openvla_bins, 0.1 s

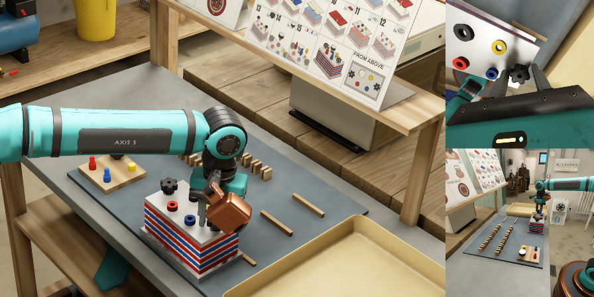R -14 155 1561, -5 83 56, 98 16 -14, 48. Base. Camera 1146, 5 -82 -56

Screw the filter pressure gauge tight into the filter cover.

128 124 126 129 129 129 112 128 128 128
